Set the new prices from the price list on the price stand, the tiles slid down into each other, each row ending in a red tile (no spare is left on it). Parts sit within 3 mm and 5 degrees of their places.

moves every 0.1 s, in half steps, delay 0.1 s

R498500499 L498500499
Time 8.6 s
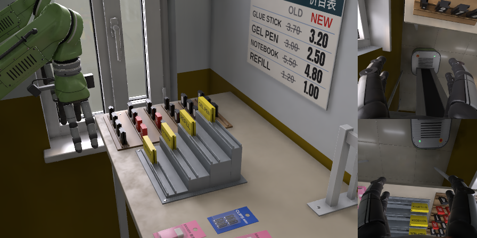C528 R436611448500600500454500589126t518426647i518574647m482574647r482426647e377576407 L403611516500600500547500411126t518574647i518426647m482426647r482574647e334576496

R498494499 L498494499
R498480499e500480500 L498480499e500482500
R498464499e500466500 L498464499e500466500
R498452499e500460500 L498450499e500458500
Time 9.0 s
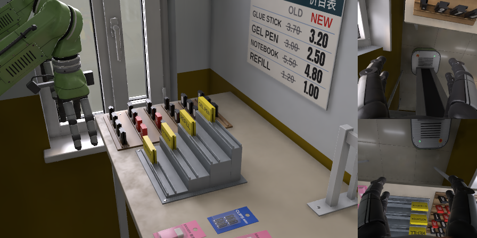C528 R436607448500600500454500589126t518426647i518574647m482574647r482426647e377572407 L403607516500600500547500411126t518574647i518426647m482426647r482574647e334572496

R498450499e500458500 L498450499e498456499
R498452499e500458500 L498452499e500458500
R500456500e500458500 L500458500e502458501
R500468500e500464500 L500468500e500464500
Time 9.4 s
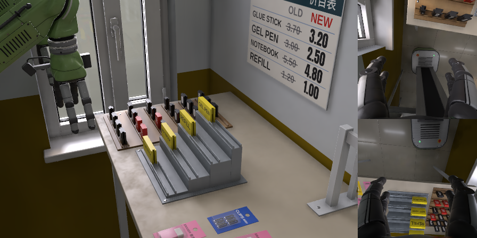C528 R436596448501600500454500589126t518426647i518574647m482574647r482426647e377562407 L403596516501600500547500411126t518574647i518426647m482426647r482574647e334562496

hold
hold
R498498499
hold
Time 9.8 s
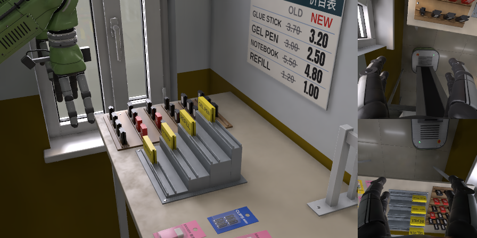C528 R436595448500600500454500589126t518426647i518574647m482574647r482426647e377560407 L403595516500600500547500411126t518574647i518426647m482426647r482574647e334560496

hold
hold
B503493502
B510481507
B516468512
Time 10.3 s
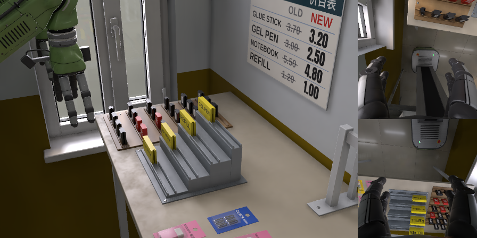C528 R437594448501600500453501588126t518426647i518574647m482574647r482426647e381560405 L404595516501600500547499412126t518574647i518426647m482426647r482574647e337560494

B521458515
B525451517
B527448518
L502500501 B527448518
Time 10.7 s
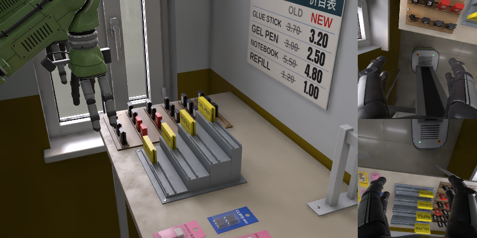C528 R455595439500600500449500586126t518426647i518574647m482574647r482426647e401560394 L419595506500600500551500414126t518574647i518426647m482426647r482574647e353560481

B524453517
B519462514
B514473509
B507486505
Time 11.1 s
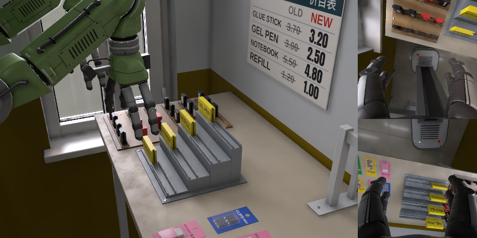C528 R473595432500600500445499584126t518426647i518574647m482574647r482426647e419560386 L434595497500600500555500416126t518574647i518426647m482426647r482574647e367560470

hold
hold
hold
hold
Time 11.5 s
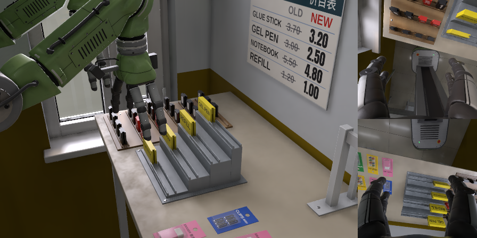C528 R473594433500600500445500583126t518426647i518574647m482574647r482426647e420560385 L434595497501600500555500417126t518574647i518426647m482426647r482574647e367560470

hold
hold
hold
hold
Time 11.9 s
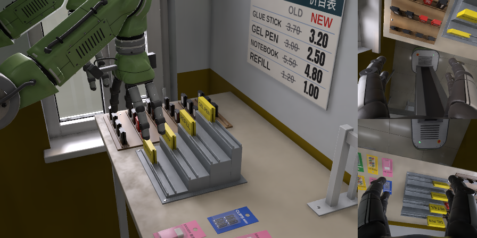C528 R474595432500600500445500583126t518426647i518574647m482574647r482426647e420560385 L435595497500600500555500417126t518574647i518426647m482426647r482574647e368560470

hold
hold
E508501
E523502
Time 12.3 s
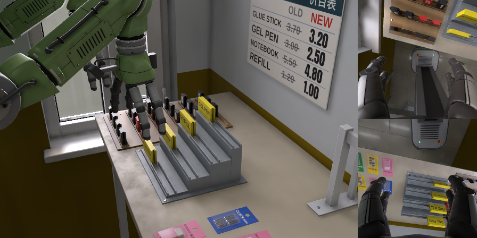C528 R474595432500600500445500583126t518426647i518574647m482574647r482426647e420560385 L434595497500600500555500417126t518574647i518426647m482426647r482574647e368560470

E537503
E536502
hold
hold
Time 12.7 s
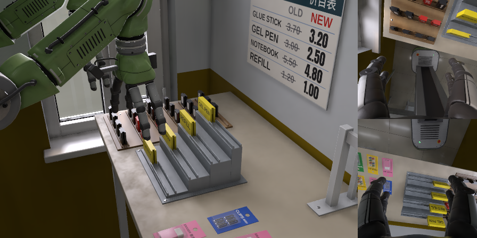C528 R474595432500600500445500583126t518426647i518574647m482574647r482426647e420560385 L435595497500600500555500417126t518574647i518426647m482426647r482574647e368560470

hold
hold
hold
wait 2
R508500503 L500502500500496500500t500494500i500506500m500506500r500494500
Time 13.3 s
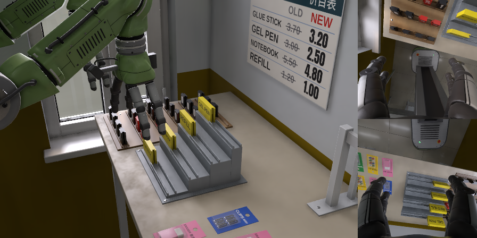C528 R474595432500600500445500583126t518426647i518574647m482574647r482426647e420560385 L434595497500600500555500417126t518574647i518426647m482426647r482574647e368560470

R517502507501502498500 L501504503502494501500t500489500i500511500m500511500r500489500
R523502508501504498500 L502504504502492501500t500489500i500511500m500511500r500488500
R528500509500506500500 L502502504502490501500t500491500i500511500m500511500r500489500
R534500506500508500500 L502502501503490499500t500494500i500511500m500511500r500489500
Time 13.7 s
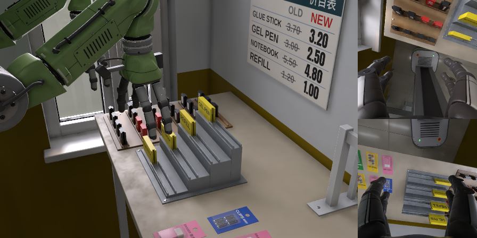C528 R479595434500600500447500585126t518426647i518574647m482574647r482426647e423560388 L435595497499600501560501420106t518561647i518439647m482439647r482560647e369561470

R539498502500508500500 L503504502503490499500t500495500i500511500m500511500r500489500
R544496498500510500500 L502506504503488499500t500495500i500511500m500511500r500489500
R550496493500514500500 L502506504503486502500t500493500i500511500m500511500r500489500
R557498483501516498500 L504506505504484501500t500492500i500511500m500511500r500489500
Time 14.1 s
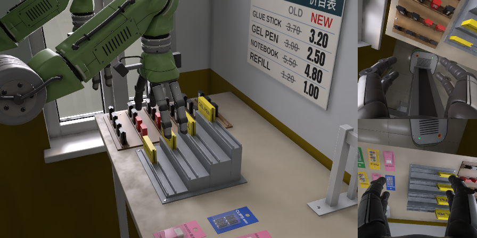C528 R489595434499600500454500589126t518426647i518574647m482574647r482426647e430560393 L436597498499600503567503426084t518554647i518453647m482453647r482547647e370562471

R563498474501518498500 L504506505504484501500t500491500i500511500m500511500r500489500
R566498462499522497500 L503508507504482501500t500491500i500512500m500512500r500488500
R565498449499524497500 L504508508504480501500t500491500i500512500m500512500r500488500
R562498435501526498500 L506510506504478501500t500492500i500512500m500512500r500488500
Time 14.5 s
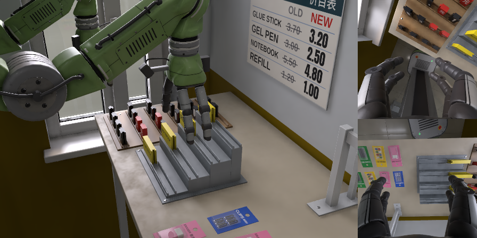C528 R504595426500600500469500595126t518426647i518574647m482574647r482426647e439560395 L437599500498600506577506436059t518542647i518467647m482467647r482533647e371564471

R558498426500530500500 L506510506506476499500t500489500i500511500m500511500r500493500
R552498414498532499500 L504510508507474500500t500488500i500506500m500506500r500494500
R544498404498532499500 L506512509507472500500t500488500i500504500m500504500r500496500e508504503
R533498399499530497500 L506512509507472500500t500496499i500507498m500507498r500493498e506502502
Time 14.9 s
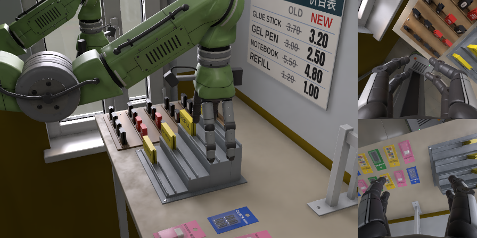C528 R515595408499600501491499600126t518426647i518574647m482574647r482426647e445559392 L439601502496599510588508453035t518528647i518477647m482477647r482524647e373566472

R523498400499530497500 L506512509507472497500t500487496i500521493m500521493r500479493e506502502
R513498401498530499500 L506512509507472497500t500498500i500501500m500501500r500499500
R505498405498528499500 L506510509508470498500t500490498i500508497m500508497r500491497
R500498413498526499500 L504512508508470498500t500502502i500489503m500489503r500510503e506506502
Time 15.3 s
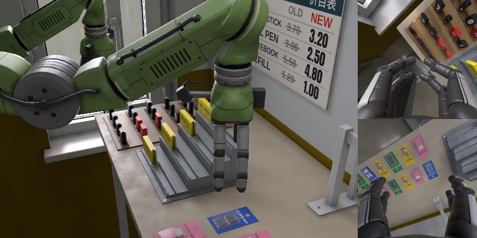C528 R519595387500600501513499599126t518426647i518574647m482574647r482426647e447560387 L441604504494599514596509474017t518520646i518486644m482486644r482514644e375568472

R496498423497524501500 L506512509509472497500e504502501
R492498432497520501500 L506512509509474497500e504502501
R489498440498518499500 L504512508508474496500t500502500e506502502
R490498450498514499500 L504512508507474497500
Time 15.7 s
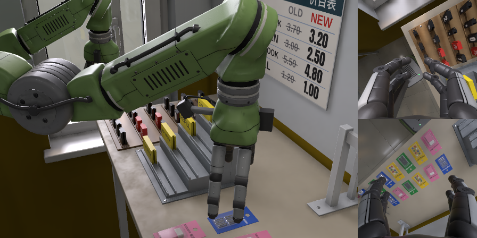C528 R518595371500600501529499596126t518426647i518574647m482574647r482426647e447560383 L442607506493598519600508495027t518522647i518479646m482479646r482521646e376568472

R490498457498512499500 L504510505507476497500
R489498462498512499500 L504510505507478497500
R490498467497510501500 L503508507508478496500
R493500481499506502500 L504508505508480496500
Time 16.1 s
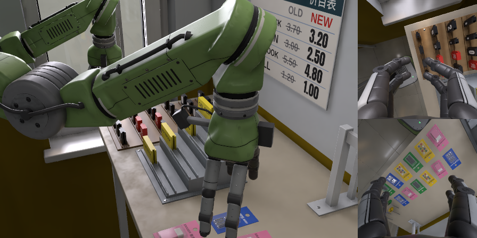C528 R517595363500600500537500593126t518426647i518574647m482574647r482426647e447560381 L444609508491597523599506513028t518522646i518478646m482478646r482522646e378570473

L504506505505484496500
R497498501 L502506504504486498500
L501506503504486498500
L501506503504488498500
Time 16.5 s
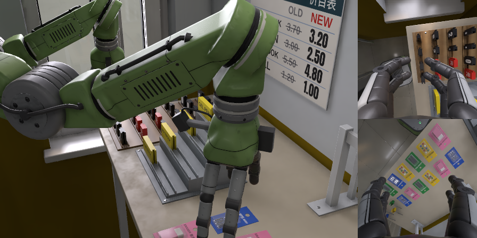C528 R517595362500600500538500592126t518426647i518574647m482574647r482426647e447560381 L445611508490596525597503525028t518522646i518478646m482478646r482522646e379572473

L501504503504488498500
L501504503504490498500
L499504502502492497500
L499502502502492497500
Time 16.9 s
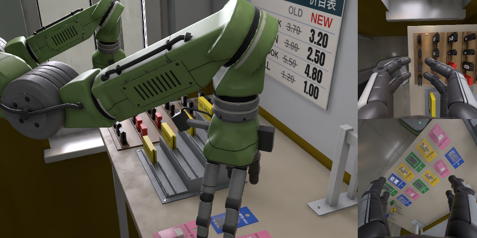C528 R517595362500600500538500592126t518426647i518574647m482574647r482426647e447560381 L446612509490596527595501532028t518522646i518478646m482478646r482522646e380573473

L499502502503492499500
L499502502
hold
hold
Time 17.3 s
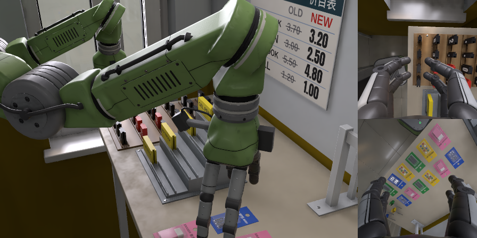C528 R517595362500600500538500592126t518426647i518574647m482574647r482426647e447560381 L446612509489595528593501536028t518522646i518478646m482478646r482522646e381573473

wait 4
R496496499 L497498501
L496498499
hold
hold
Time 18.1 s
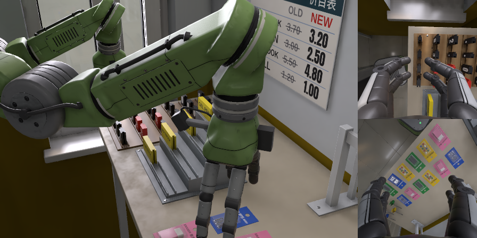C528 R516594362500600500538500592126t518426647i518574647m482574647r482426647e447559381 L445612509489595528593501536028t518522646i518478646m482478646r482522646e380573473

hold
L499502504
L504508512
L515524529
L525540545
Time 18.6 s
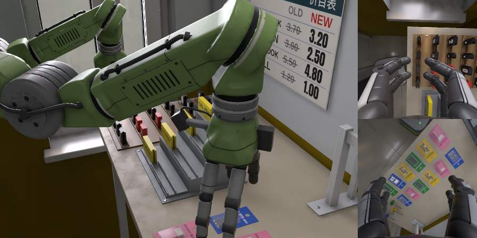C528 R516594362500600500538500592126t518426647i518574647m482574647r482426647e447559381 L447614511489595528593501536028t518522646i518478646m482478646r482522646e381573473

L534552561
L537556568499500497500
L532548557
L521534540
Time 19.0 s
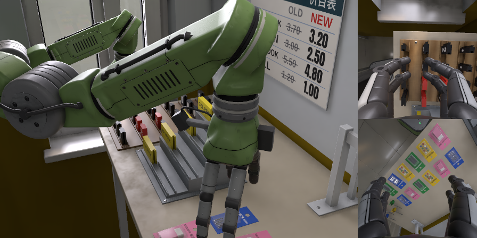C528 R517595362500600500538500592126t518426647i518574647m482574647r482426647e447559381 L455626525488596526593501536028t518522646i518478646m482478646r482522646e392578480

L510518521
L503506509
R496498499
hold
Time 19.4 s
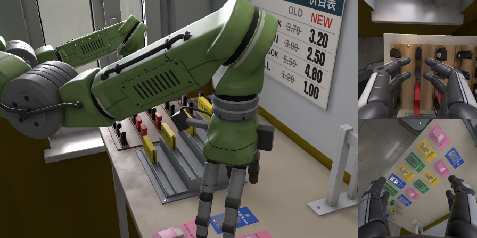C528 R516594362500600500538500592126t518426647i518574647m482574647r482426647e447559381 L457629528489596527593500536028t518522646i518478646m482478646r482522646e393579481

hold
hold
L497500501
hold
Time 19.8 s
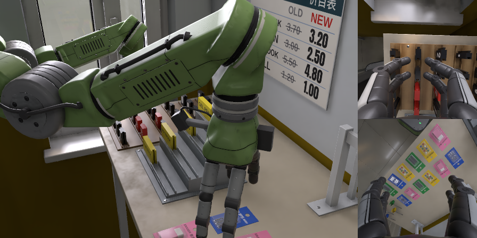C528 R516594362500600500538500592126t518426647i518574647m482574647r482426647e447559381 L457629528489596527593500536028t518522646i518478646m482478646r482522646e393579481

hold
hold
L500512500t500499500i500501500m500501500r500499500
L502526501t500492497i500512496m500512496r500488496
L500528500t500498500i500502500m500502500r500498500
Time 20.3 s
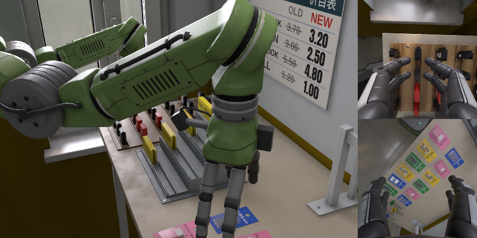C528 R516594362500600500538500592126t518426647i518574647m482574647r482426647e447559381 L457632528489596527593500536023t518520646i518481646m482481646r482519646e393579481

L499522502t500494499i500509498m500509498r500491498
Lt500486495i500519492m500519492r500481492
L497502498t500502501i500496501m500496501r500504501
Lm500493503r500508503
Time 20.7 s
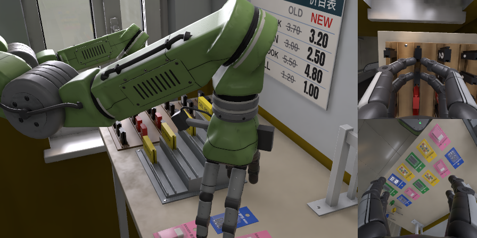C528 R516594362500600500538500592126t518426647i518574647m482574647r482426647e447559381 L458635528490596527593500536003t518511643i518492642m482487644r482513644e393580481

L496502499t500511504i500485505m500492503r500509503
Lt500507503i500494502m500496501r500504501
Lt500504502i500499501m500506500r500495500
Lt500502501i500501500m500517494r500483494
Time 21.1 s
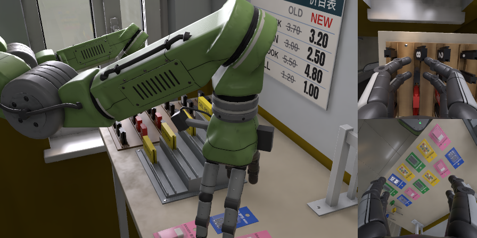C528 R516594362500600500538500592126t518426647i518574647m482574647r482426647e447559381 L458634528490596528593500536027t519522647i518479647m482480647r482521647e393580481

Lm500517494r500483494
L496502499m500516493r500484493
Lm500516493r500484493
hold
hold
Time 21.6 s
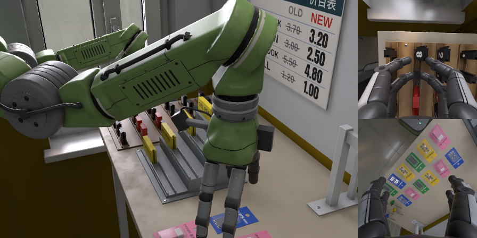C528 R516594362500600500538500592126t518426647i518574647m482574647r482426647e447559381 L458635528490596527593500536028t519524648i518480647m482488645r482513645e393580481

hold
hold
hold
L496496499
L496488499
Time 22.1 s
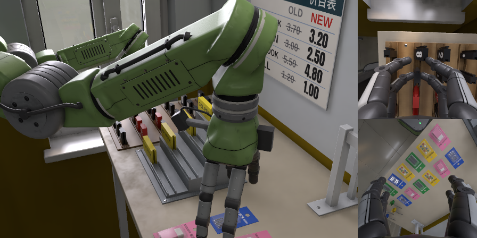C528 R516594362500600500538500592126t518426647i518574647m482574647r482426647e447559381 L458634528490596527593500536027t519524648i518480647m482488645r482513645e393580481

L498464496
L501440491
L507430471
L515434448
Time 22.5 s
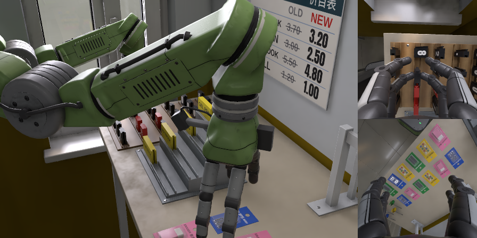C528 R516594362500600500538500592126t518426647i518574647m482574647r482426647e447559381 L458624525490596527593500536027t519523648i518480647m482488645r482513645e394577480

L525452423
L530472407
L532488401
L532500401
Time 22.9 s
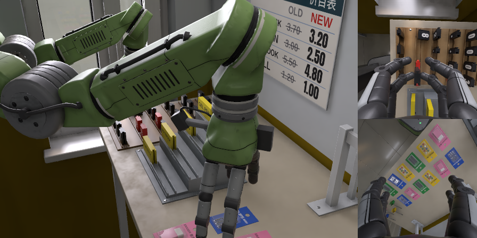C528 R516594362500600500538500592126t518426647i518574647m482574647r482426647e447559381 L465617507490596528593500536027t519523648i518480647m482488645r482513645e397573475

L530506400
L530508400
L530508400
L529506402
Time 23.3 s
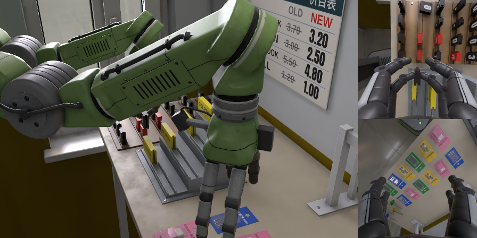C528 R516594362500600500538500592126t518426647i518574647m482574647r482426647e447559381 L472618485489595528593500536027t519523648i518480647m482488645r482513645e403573469

L529506402
L528508406
L522506426
L514502449
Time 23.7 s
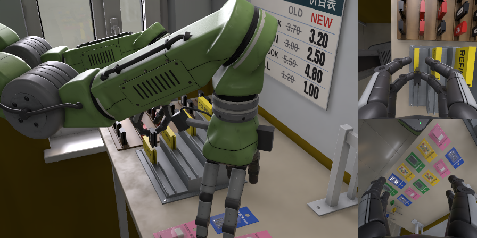C528 R516595362500600500538500592126t518426647i518574647m482574647r482426647e447559381 L478620467489595528593500536027t519523648i518480647m482488645r482513645e408571463

L506500473
L501500488
hold
hold
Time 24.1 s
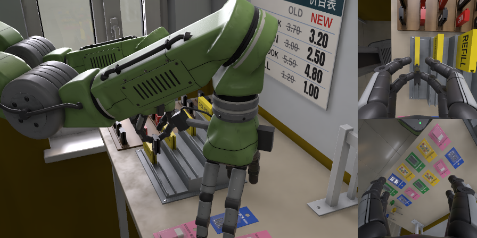C528 R516594362500600500538500592126t518426647i518574647m482574647r482426647e447559381 L479621461489596527593500536027t519523648i518480647m482488645r482513645e411571460

hold
hold
hold
L496500502499500497500
L494502506498502496500
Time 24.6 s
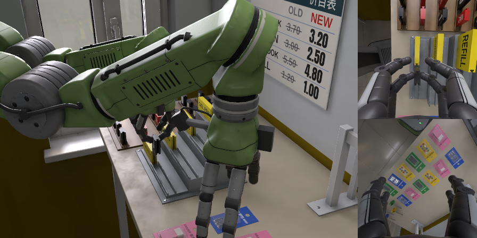C528 R516595362500600500538500592126t518426647i518574647m482574647r482426647e447559381 L479621461490596527593500536027t519523648i518480647m482488645r482513645e411571460

L493506507498502496500
L492506509498502496500
L493506507
L496506502498500499500
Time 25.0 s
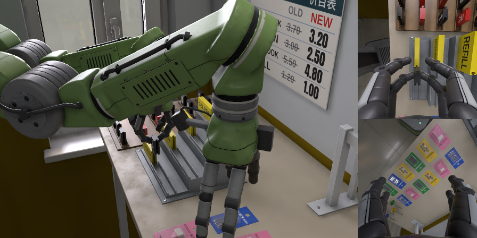C528 R516594362500600500538500592126t518426647i518574647m482574647r482426647e447559381 L479622463493596526594498534027t519523648i518480647m482488645r482513645e408573462

L497506501
L497504501
L497504501
L496506502
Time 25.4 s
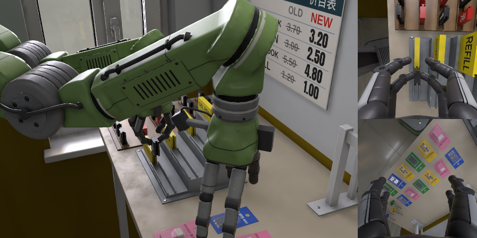C528 R516595362500600500538500592126t518426647i518574647m482574647r482426647e447559381 L479624463493597525594498535027t519523648i518480647m482488645r482513645e408574462

L496506502
L497508501
L498510499
L497510501
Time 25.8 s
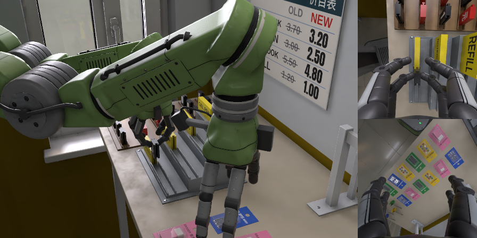C528 R516594362500600500538500592126t518426647i518574647m482574647r482426647e447559381 L478626463493597525594498535027t519523648i518480647m482488645r482513645e408575462

L497510501
L497510501
L497508501
L497510501
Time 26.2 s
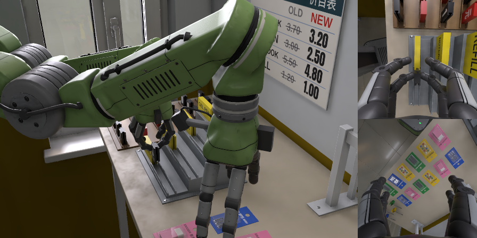C528 R516594362500600500538500592126t518426647i518574647m482574647r482426647e447559381 L478628463493597525594498535027t519523648i518480647m482488645r482513645e408576462

L497510501
L497510501
L497510501
L497510501
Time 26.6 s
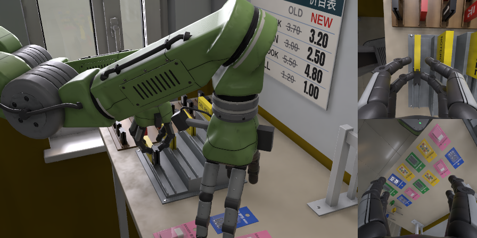C528 R516594362500600500538500592126t518426647i518574647m482574647r482426647e447559381 L478631463493597525594498535027t519523648i518480647m482488645r482513645e407577462

L497510501
L497510501
L497510501
L497508501
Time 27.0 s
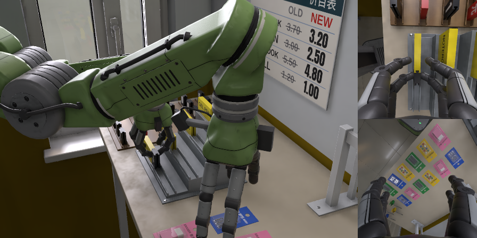C528 R516594362500600500538500592126t518426647i518574647m482574647r482426647e447559381 L478633463493596525594498535027t519523648i518480647m482488645r482513645e407577462

L497504501
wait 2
Lm500510496r500490496
Lm500503499r500497499
L497494501t500501500i500499500m500499500r500501500
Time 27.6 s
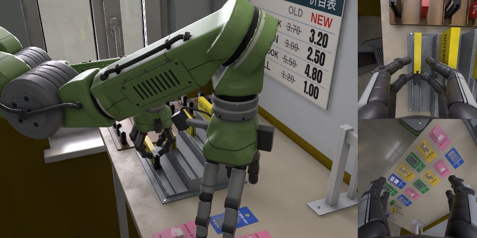C528 R516595362500600500538500592126t518426647i518574647m482574647r482426647e447559381 L478634463493597525594498535027t519523648i518480647m482487645r482513645e407578462

L497484501t500502500i500498500m500499500r500501500
L498458503t500503500i500497500m500498500r500502500
L494434506t500503500i500497500m500498500r500502500
L484432521t500501500i500499500
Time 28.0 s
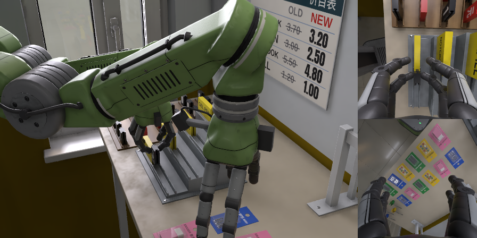C528 R516595362500600500538500592126t518426647i518574647m482574647r482426647e447559381 L478625463493597525594498534033t519526648i518477647m482485646r482516645e407575462

L475446538502498501500t500499499m500495500r500504500
L460470565t500497499m500494501r500505501
L449490584501500503500t500497499r500505501
L444504595501500503500m500497501
